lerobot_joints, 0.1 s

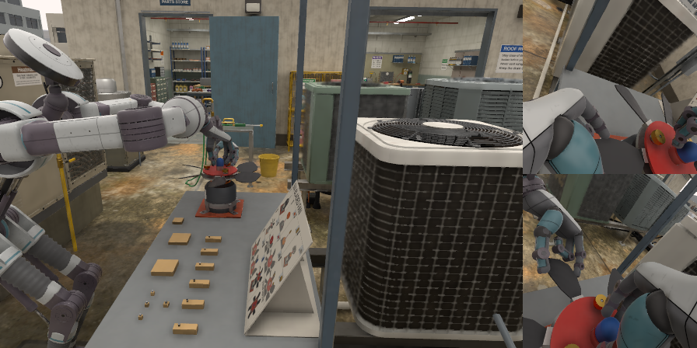R joints 130 23 -94 105 66 -66 60, 725 139 231, 0 0 -100, 87 49 0, 35, tips 21 30 153, 34 85 154, 9 86 155. L joints 126 69 -107 93 142 -46 21, 742 298 185, -30 -83 -47, -92 13 36, 46, tips 22 -12 153, 22 -101 155, 8 -56 79. Torso joints 379. Base. Camera 752 -1294 637, 10 94 -31, 99 -10 2
{"right_j1.pos": 130.1, "right_j2.pos": 23.2, "right_j3.pos": -94.0, "right_j4.pos": 105.0, "right_j5.pos": 66.1, "right_j6.pos": -65.9, "right_j7.pos": 59.8, "right_grip.pos": 30, "right_thumb_x.pos": 20.7, "right_thumb_y.pos": 29.8, "right_thumb_z.pos": 153.4, "right_index_x.pos": 34.2, "right_index_y.pos": 85.5, "right_index_z.pos": 154.4, "right_middle_x.pos": 8.7, "right_middle_y.pos": 85.7, "right_middle_z.pos": 154.6, "left_j1.pos": 126.1, "left_j2.pos": 69.1, "left_j3.pos": -106.8, "left_j4.pos": 92.8, "left_j5.pos": 141.9, "left_j6.pos": -45.7, "left_j7.pos": 20.8, "left_grip.pos": 38, "left_thumb_x.pos": 22.2, "left_thumb_y.pos": -12.3, "left_thumb_z.pos": 153.2, "left_index_x.pos": 21.6, "left_index_y.pos": -100.8, "left_index_z.pos": 154.7, "left_middle_x.pos": 8.5, "left_middle_y.pos": -55.9, "left_middle_z.pos": 79.0, "t1.pos": 378.8, "forward.pos": 0.0, "left.pos": 0.0, "turn_left.pos": 0.0}

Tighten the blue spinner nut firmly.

{"right_j1.pos": 128.7, "right_j2.pos": 24.6, "right_j3.pos": -92.8, "right_j4.pos": 103.6, "right_j5.pos": 71.2, "right_j6.pos": -60.4, "right_j7.pos": 45.3, "right_grip.pos": 29, "right_thumb_x.pos": 20.7, "right_thumb_y.pos": 29.6, "right_thumb_z.pos": 153.4, "right_index_x.pos": 34.2, "right_index_y.pos": 85.2, "right_index_z.pos": 154.3, "right_middle_x.pos": 8.8, "right_middle_y.pos": 85.6, "right_middle_z.pos": 154.7, "left_j1.pos": 125.9, "left_j2.pos": 69.0, "left_j3.pos": -106.7, "left_j4.pos": 92.6, "left_j5.pos": 142.1, "left_j6.pos": -45.8, "left_j7.pos": 20.3, "left_grip.pos": 26, "left_thumb_x.pos": 19.4, "left_thumb_y.pos": -22.5, "left_thumb_z.pos": 152.5, "left_index_x.pos": 22.4, "left_index_y.pos": -92.0, "left_index_z.pos": 154.3, "left_middle_x.pos": 8.5, "left_middle_y.pos": -55.1, "left_middle_z.pos": 79.6, "t1.pos": 378.6, "forward.pos": 0.0, "left.pos": -0.1, "turn_left.pos": 0.0}
